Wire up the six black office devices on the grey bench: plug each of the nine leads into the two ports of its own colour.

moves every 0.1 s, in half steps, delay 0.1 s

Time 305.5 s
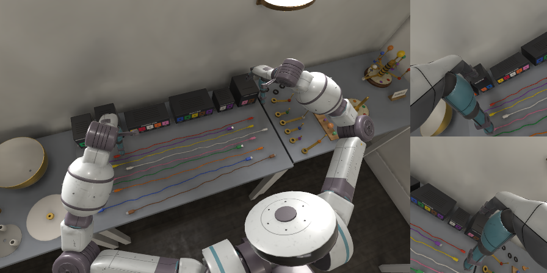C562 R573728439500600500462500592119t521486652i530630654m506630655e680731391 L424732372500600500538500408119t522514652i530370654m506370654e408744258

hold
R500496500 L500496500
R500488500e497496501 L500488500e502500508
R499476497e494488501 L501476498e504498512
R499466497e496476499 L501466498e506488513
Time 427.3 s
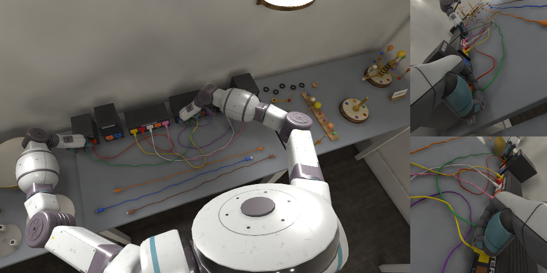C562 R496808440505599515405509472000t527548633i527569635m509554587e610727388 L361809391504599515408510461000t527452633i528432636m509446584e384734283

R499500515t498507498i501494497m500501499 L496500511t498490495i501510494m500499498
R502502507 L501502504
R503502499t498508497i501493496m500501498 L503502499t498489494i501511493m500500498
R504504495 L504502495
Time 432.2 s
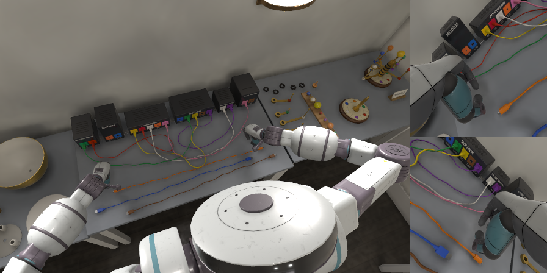C562 R584803408512599499455507589005t524540633i526577635m508554593e685704341 L400804348491599494520496402005t524460633i527423636m509446593e371715222

R567520484500530500500 L542520460496472501500
R549518488500522500500 L533518467496480501500
R533512491500514500500 L523514478497486501500
R516506497 L510508489
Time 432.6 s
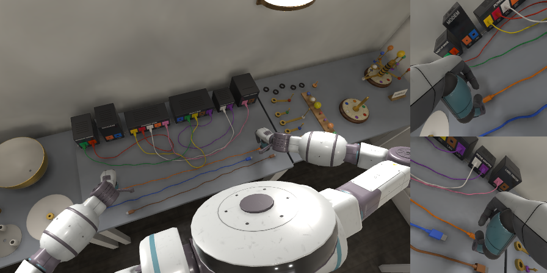C562 R597806405511599496473506596005t524540633i526577635m508554593e689698335 L408807340492599491537494407005t524460633i527423636m509446593e373720220

hold
hold
R498500499 L499500502
hold
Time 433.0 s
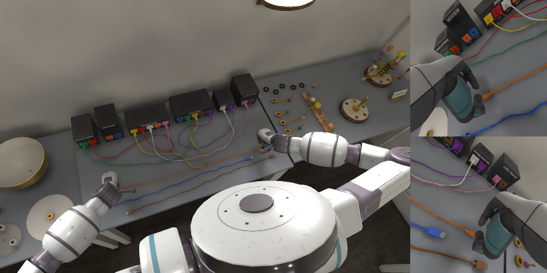C562 R598807405511599496474507596005t524540633i526577635m508554593e690697334 L409808340492599490539494408005t524460633i527423636m509446593e374721220

hold
R501502498 L502500501
hold
hold
hold
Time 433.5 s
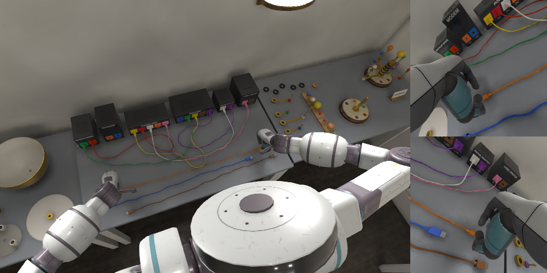C562 R598807404511599496474507596005t524540633i526577635m508554593e690697334 L409808340492599490539494408005t524460633i527423636m509446593e374721220

R492512497 L509512503
R482524496e488520517 L517524506
R480538495498502499500 L521538507498500499500
R484538498 L514540507
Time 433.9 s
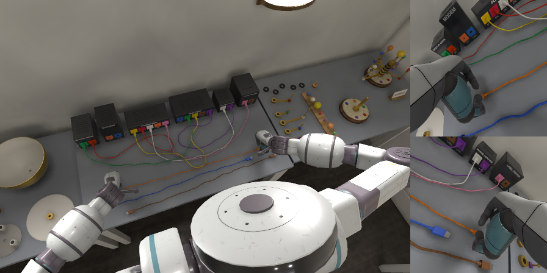C562 R596810404511599496474507596005t524540633i526577635m508554593e689699335 L411811340492599490539494408005t524460633i527423636m509446593e375724221

R492534497 L507536505
R499528497 L503528499
R503516499 L501514498
L501506498
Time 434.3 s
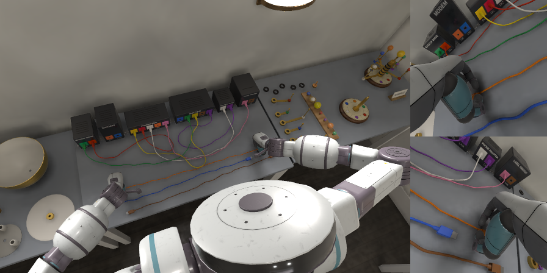C562 R594817404511599496475507597004t524540633i526576635m508554593e686704338 L413817341492599489539493408005t524460633i527423635m509446593e377730222

Li500501500
hold
Rt500501500i500499501 Lt500499500
Rt500504500i500496501 Lt500495500i500504501
hold
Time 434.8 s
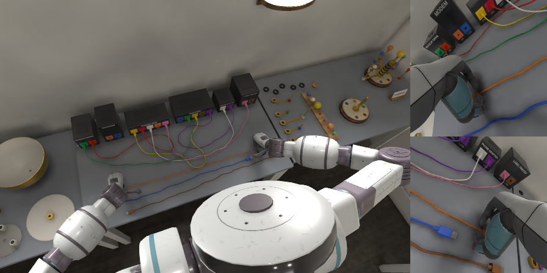C562 R594817404511599496475507597004t524541633i527576635m508554593e686704337 L413817341492599490539494408005t524460633i527424635m509446593e377731222

Rt500504500i500496501 Lt500496500i501504501
Rt500503500i500496500 Lt500497500i501504500
Rt500503500i500496500 Lt500497500i501505500
Rt500503500i500496501 Lt500502500
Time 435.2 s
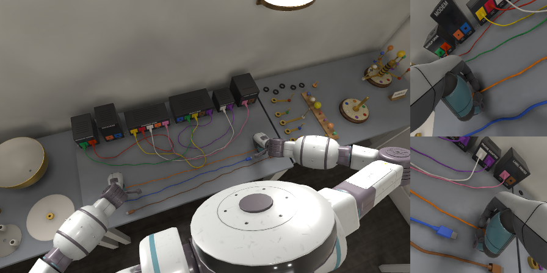C562 R594817404511599496475507597000t524545633i527572635m508554593e686704337 L413817341492599490539494408000t524455633i527428635m509446593e377731222

Rt500499500i500496501 Li500504501
Rt500499500i500501501 Lt500499499i500501500
Rt501503498i501498498m500500498 Lt500495498i500502499m500500498
Rm500500497 Lt500494498m500500496
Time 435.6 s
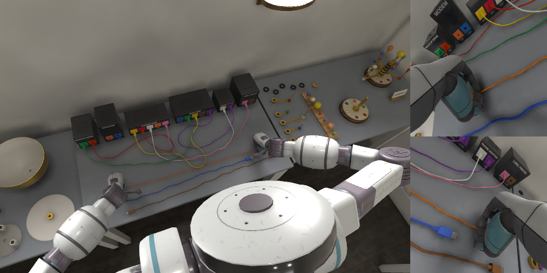C562 R594817404511599496475507597000t524545634i527568635m508554593e686704337 L413817341492599490539494408000t524456633i528433635m509446593e377731222

Ri500497499m500500496
Rt500504499m500500497 Lm500500496
Rm500500497 Lt501496499i501503499
Ri501496499m500500497 Lm500500497
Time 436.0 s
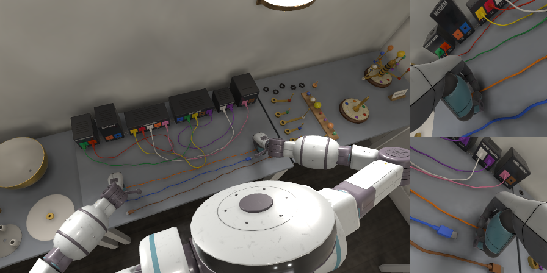C562 R594817404511599496475507597000t524547632i527569634m508555589e686704337 L413818341492599490539493408000t524453632i528432634m509446589e377731222

Rt501505498 Lt501495498i501504498
R496498501500498500500i501495498m500500498 L500498500
R485484501498494499500t501506497i501494497m500500498 L498484506500504500500t501494497i501506497m500500498e492482506
R469468504498490499500t501506497i501493497 L495464513500512500500
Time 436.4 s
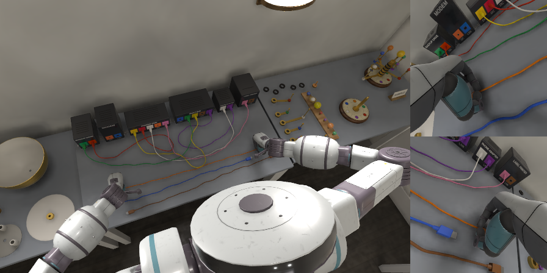C562 R594817404511599496474507596000t524548633i528569635m508555586e686704337 L413817341492599490539493408000t524452632i528432635m509446586e377730222

R451450506500484500500t501507497i501493496m500500498 L492446523500518500500t501493497i501507497m500500498
R430454505498478499500t501505498i501495497m500500497 L492452529498524499500t501496499i500504498
R410466508498470499500t501502500i501497499 L487468538498530499500t501498500i500502499
R394484511496466499500m500500499 L485486543499534497500
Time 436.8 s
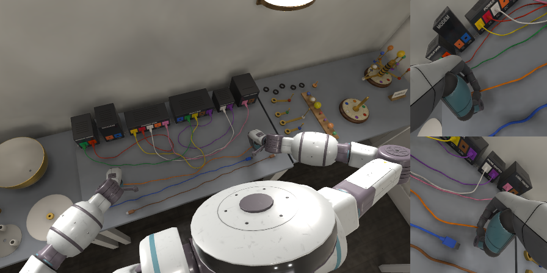C562 R585808405512599497464507593000t524548632i527568635m509555584e685705340 L412809345491599490528493404000t524452632i528432635m509446584e374724224

R387494513498464499500m500500501e446548557 L484496545499536497500m500500501
R386496515498464499500 L484496545499536497500
R388498511498464499500 L483498543501536498500m500500502
R386496510498464499500 L483498543501536496500t500497499
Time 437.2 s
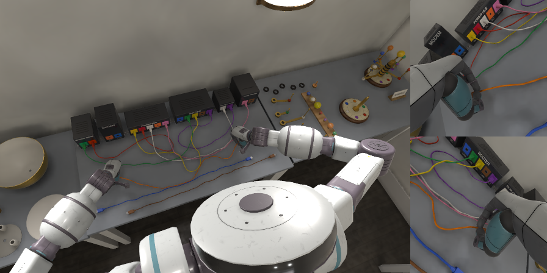C562 R563806407514599498442509581000t524548633i528568636m509555583e674714351 L408807354489599491503491400000t524452633i528432635m509446584e373723229

R388498511498464499500t501503498m500500501 L483498543501536498500m500500502
R388498511498464499500e424530560 L484496545501536498500
R388498511497462501500m500500502e419522560 L485498543499536497500
R387496513497462501500e416520557 L483498543499536497500m500500501
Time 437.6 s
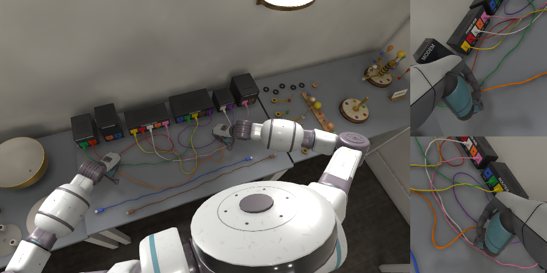C562 R539805409515599500423511563000t524548633i528568636m509555584e659723363 L405806363489599494477492403000t524452633i528432635m509446586e373724235

R388496511498464499500m500500502e412520556 L483496543499536497500
R388496511498464499500e407516554 L485498543501536498500
R388498511498464499500e403512551 L482498545501536498500
R387496513497464501500m500500501e400506547 L482496545500536500500
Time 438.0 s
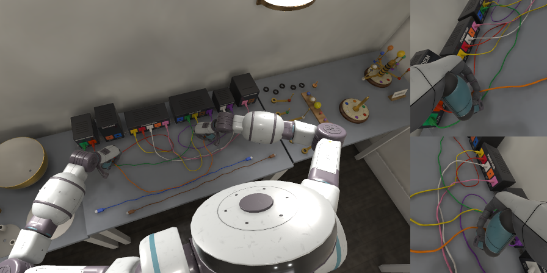C562 R516805412515599503409513541000t524548632i528568636m508555586e641727375 L401805372489599496453491412000t524452633i528432635m509446587e373726244

R388498511497464501500e397506544 L485496543498536499500
R390496512500464500500e394504541 L485498543498536499500
R388498511500464500500e390502535 L482498545499536497500
R388496511498464499500 L482496545500536500500
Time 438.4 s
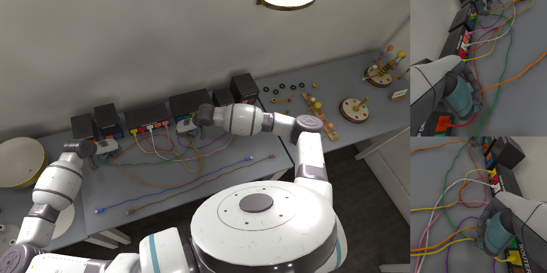C562 R493804414514599505402513515000t524548632i528568636m508555587e619728385 L398805382489599499432491427000t524452633i528432635m509446587e375729256

R390496512498464499500 L485496543500534500500
R397502510498466499500 L486504540500532500500
R411512511499470502500 L488516534498528499500
R432522512499474502500 L492522529498524499500
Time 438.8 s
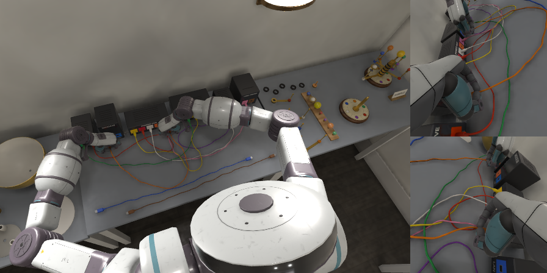C562 R470804417513599507401514490000t524548632i528568636m508555587e595728390 L395805391490599501416492446000t524452633i528432635m509446587e379733269

R456526510500480500500 L496526522500518500500
R474520508500488500500 L497518514500510500500
R489508502 L498508506499504502500
R498502499 L500502500
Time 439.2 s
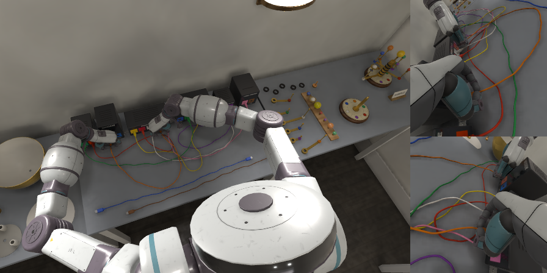C562 R459809419512599508404514475000t524548632i528568636m508555587e581731389 L393809395491600502410493458000t524452633i528432635m509446587e383735278

Lm500500499
Rm500500499 Lm500500498
hold
Rm500500498
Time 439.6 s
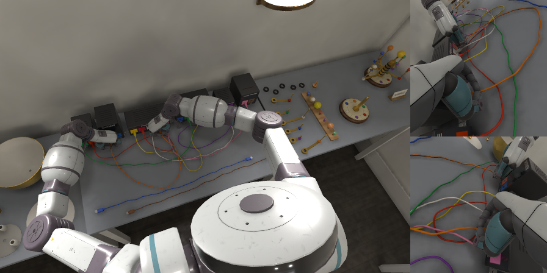C562 R459809419512599508404513475000t524548632i528568636m508555587e580731389 L393809395490600502410492458000t524452633i528432635m509446587e383735279

R501500503 L497502501
R501500503
hold
hold
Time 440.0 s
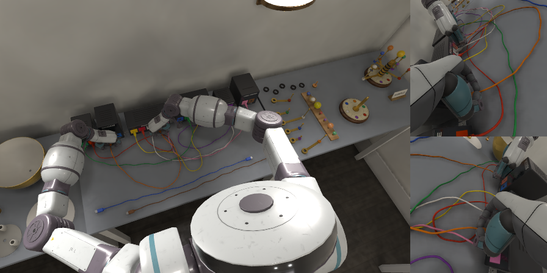C562 R459809419512599508404513475000t524548632i528568636m508555585e581731389 L393810396490600502410492458000t524452633i528432635m509446585e383735279

R499500510498500499500 L499498508
R498498518494500498500 L497496516498500499500
R495498520e482490504 L495496520
R494500517 L496498518
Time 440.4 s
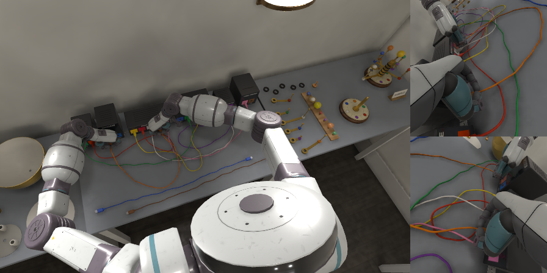C562 R459809421512599507404513475000t524548632i528568636m508555585e579731389 L393809397491600501410492458000t524452633i528432635m509446585e384735281

R493500513 L497500516
R494498511 L497498514
R493496508t500503499i500497498
hold
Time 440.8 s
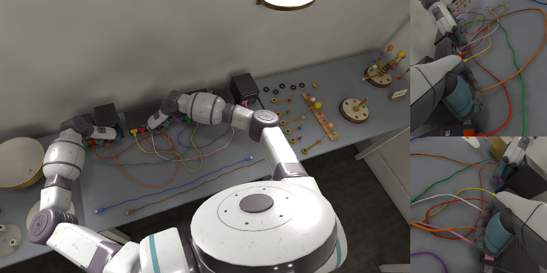C562 R457809423512599506404513475000t525548632i528568636m508555585e576730389 L392809400491600501410492458000t524452633i528432635m509446585e385736284

R497502508m500500501 L498502506i500504498
Lt500496499
Rm500500502 Lt500496498i501505498
Lt500495498
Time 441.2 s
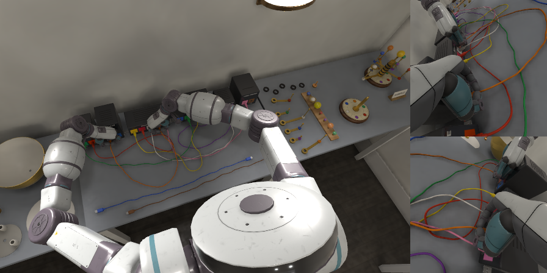C562 R457809423512599506404514475000t525548633i528568636m508555586e576730389 L392809400491600501410492458000t525452633i527431635m509446585e385735284

Li501506497
Lt500494497i501507496m500500499
Lt500493497
hold
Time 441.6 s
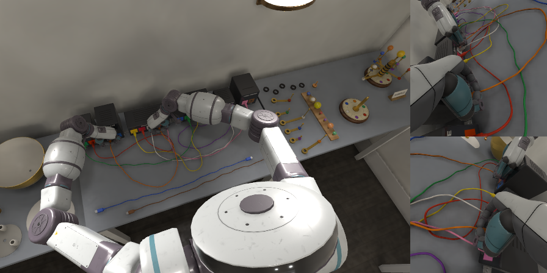C562 R457808423512599506404513475000t525548633i528568636m508555587e576730389 L392809400491600501410492458000t525452633i528432636m509446585e385735285

Lt500492496i501508495m500500499
hold
Lt501491496i502509495m500499498
hold
Lt501490495i502510494m500500498
hold
R498500506501500503500 L500500506502500501500t501489494i502511493m500500498
R495498507504498508500 L499500508506502502500
R495498509507498511500 L500498511508502503500t501488494i502512493e495496496
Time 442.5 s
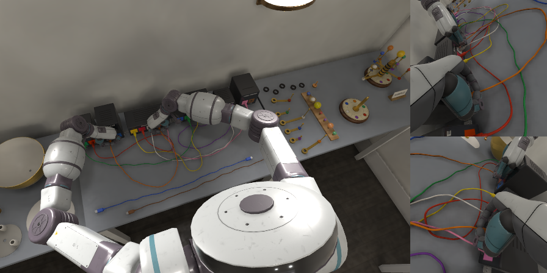C562 R457808423512599506404513475000t525548633i528569636m508555587e576730389 L392809400490600501410492458000t525451633i527432636m509445582e385736284

R495498509506498513500 L500498513509504503500e495496496
R494500511506498513500 L498498516t501487493i503513492m500499499
R494500517505498510500t499505498i500495497 L495498520506502502500
R493498521504498508500 L494498523506500502500
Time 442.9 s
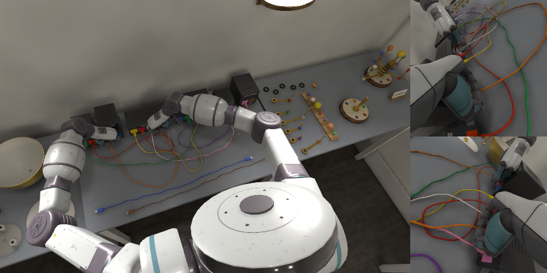C562 R456808424504599511404507473000t526548633i528569636m508555587e580732389 L392809401489599506409492460000t526451633i527432636m509445580e384735283

R493498525502498507500t499506498i501494497m500500499 L492500523506500500500
R494498528502500505500t499507497i501493496m500500498 L495500521
L496500518
Rt499508496i501493496m500500498 L497500516
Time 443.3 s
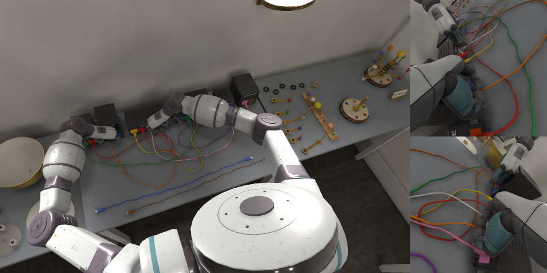C562 R455808425499599512404503472000t526547633i528568636m509555586e581733388 L392809403488599510409493460000t529452633i532433635m509444580e385736283

L497500516500500500500
Rt500510495i502492495m500500498
R499502515 L498502512
R502502507i501491495m500500498 L501502504
R502502501 L502502501
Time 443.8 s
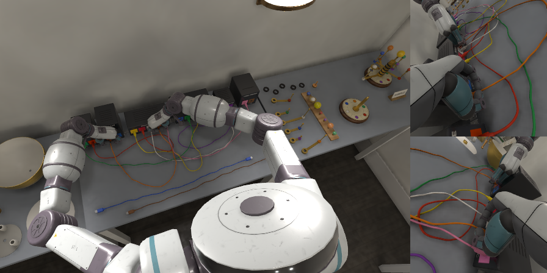C562 R455808425499599513404503472000t527548633i528568636m509555583e581733388 L392809403488599510408493461000t529452633i532433635m509444579e385736283

R504504495t499511494i501489494m500500498 L503502497
L503502497
R503502497t500512494i502489493
Rt501512494i502488493m500501498 L503500499
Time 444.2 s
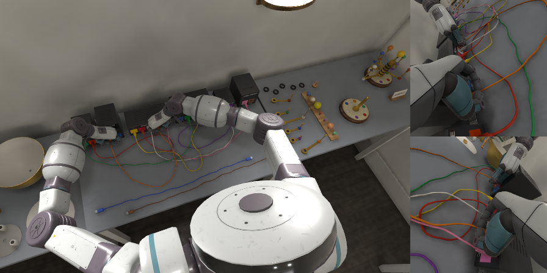C562 R455808425499599513404503473000t525548633i527568636m509555581e582733388 L392809402488599510409493460000t527452633i532433635m509444580e384736282

Rt502513494i503488493
Rt502513493i503487492 Lm500500499
Rt501510495i502490494m500500501 Lt499490494i498510494m500501501
Rt500502497i498498497m500499506 Lt498498497i497503497m500501506
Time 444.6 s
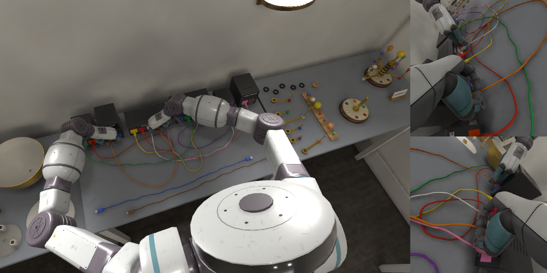C562 R456808425499599513404503473000t525549633i532567635m509556580e582733388 L392809402488599510409493460000t526452633i532433635m509444579e384736282

Rt500494500i496507500m500498510 Lt498506500i496493500m500501510
Rt501492500i498509500m500500507 Lt500508500i498491500m500499509
Rt501491501i498509501m500500507 Lt500508501i498490501m500500507
Rt500495501i499505501m500500505 Li499495501m500501505
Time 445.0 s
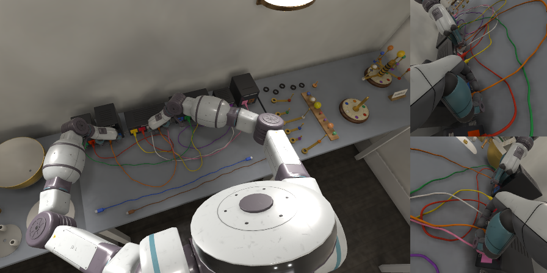C562 R456808424499599513404503473001t524543633i527574635m509555588e583733388 L392809402488599510409493460002t524458633i527426635m509445589e384736281

Rt500499500 Lt500501500i500499500m500501503
Ri499503501 Li500501500
Lt500499500
hold
R502488494500502500500i499503501 L501488492500498500500
